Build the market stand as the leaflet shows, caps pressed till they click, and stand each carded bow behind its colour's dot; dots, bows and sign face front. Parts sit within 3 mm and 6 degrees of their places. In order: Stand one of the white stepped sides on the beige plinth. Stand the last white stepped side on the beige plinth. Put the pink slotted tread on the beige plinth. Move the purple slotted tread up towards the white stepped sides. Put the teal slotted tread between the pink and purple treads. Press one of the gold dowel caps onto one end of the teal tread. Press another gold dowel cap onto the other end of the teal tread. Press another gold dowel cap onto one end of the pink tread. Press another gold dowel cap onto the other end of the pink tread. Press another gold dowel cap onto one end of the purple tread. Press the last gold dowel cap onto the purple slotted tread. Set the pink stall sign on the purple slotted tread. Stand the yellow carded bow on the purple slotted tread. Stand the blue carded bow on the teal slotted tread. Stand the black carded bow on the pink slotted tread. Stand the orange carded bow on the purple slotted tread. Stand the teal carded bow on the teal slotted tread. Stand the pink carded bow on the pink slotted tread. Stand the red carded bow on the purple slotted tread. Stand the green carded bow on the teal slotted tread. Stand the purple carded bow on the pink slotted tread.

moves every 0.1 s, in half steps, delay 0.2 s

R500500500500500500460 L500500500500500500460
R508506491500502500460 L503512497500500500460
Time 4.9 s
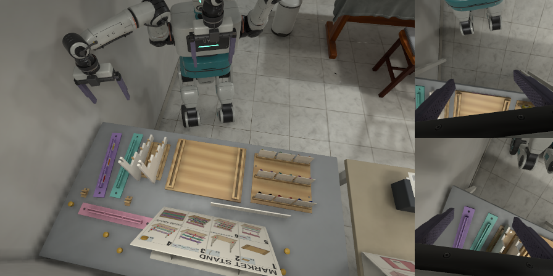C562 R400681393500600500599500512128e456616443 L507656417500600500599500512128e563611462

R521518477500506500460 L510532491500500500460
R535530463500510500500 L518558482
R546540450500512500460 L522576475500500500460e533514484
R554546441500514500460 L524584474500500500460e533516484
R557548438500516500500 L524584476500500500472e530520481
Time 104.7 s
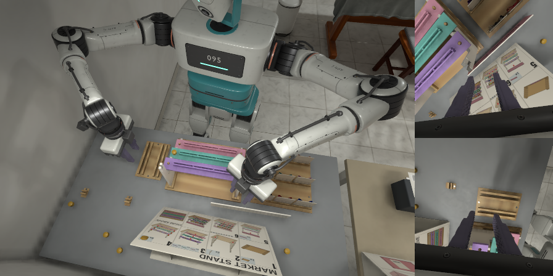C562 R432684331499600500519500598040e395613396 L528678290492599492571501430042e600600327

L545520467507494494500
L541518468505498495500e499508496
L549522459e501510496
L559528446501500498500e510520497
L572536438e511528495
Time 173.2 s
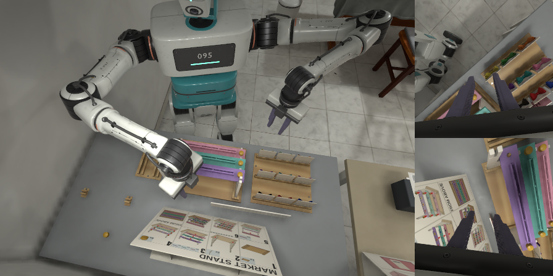C562 R482678295502600498561501579042e421611338 L567684357500600500572500431040e627609401

R406526462494518493500
R409526464492518494500e435514529
R416526468492516494500e444512529
R428524473492514494500
R446524480495510495500
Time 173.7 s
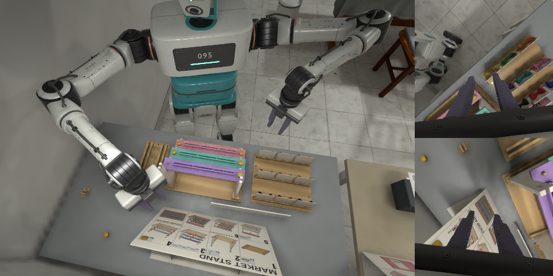C562 R456685285508599490574501567042e400617345 L567684357500600500572500431040e627609401

R460522482495508497500
R453530482498510499500
R440540478498512501500
R426548473498514501500
R419552471500516500500e483520513
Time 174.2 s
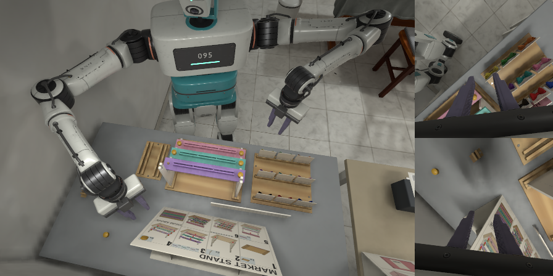C562 R441693280510598485581500559042e391621350 L567684357500600500572500431040e627609401

R415552472500516500500e490516507
R415552470498516501500
R415554470498516501500
R415552470498516501500
R419550471498516501500
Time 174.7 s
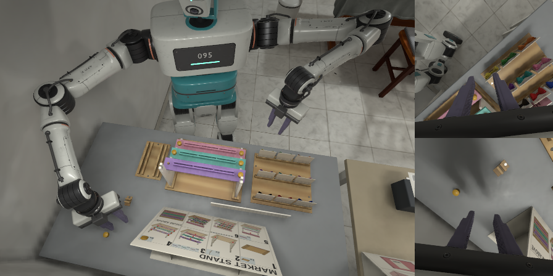C562 R418707272508598483589500546042e387628352 L567684357500600500572500431040e627609401

R428546475499514502500
R446538480499510502500
R465528487498508501500
R484516494
hold
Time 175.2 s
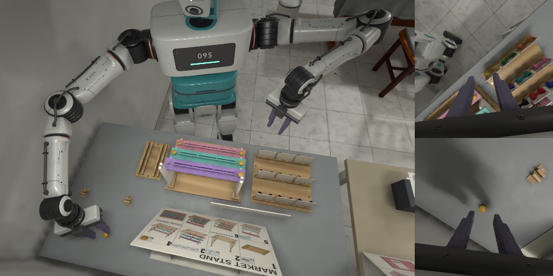C562 R399720265506598482594501535042e390636350 L567684357500600500572500431040e627609401

hold
hold
R504512501
R508526500
R508536500
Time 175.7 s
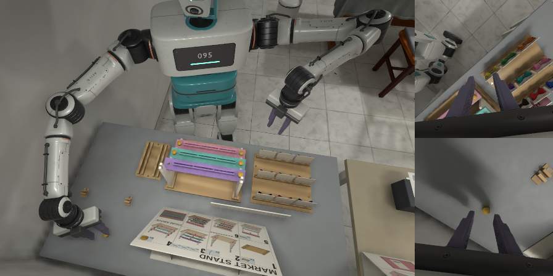C562 R398721265505598481594501534042e390637350 L567684357500600500572500431040e627609401

R504538499
R500534500e510512497
R498526501e507508496
R500514500e505504496
hold
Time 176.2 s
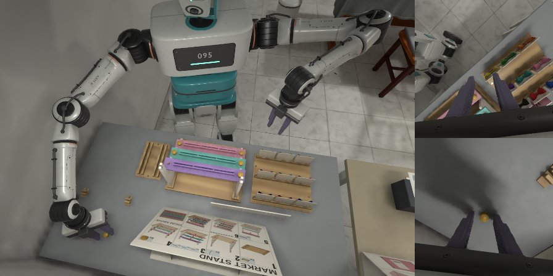C562 R399731265505598481594501534042e393641349 L567684357500600500572500431040e627609401

hold
R500500500500500500460
R500500500500500500460
R500500500500500500460
R500500500500500500464
hold
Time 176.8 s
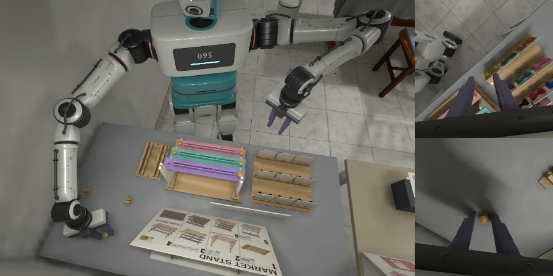C562 R399732265505598481594501534025e394642348 L567684357500600500572500431040e627609401

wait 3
R502476501
R506454507500498500500
R523444523499490498500
R540442539501484498500
R554438551502478499500
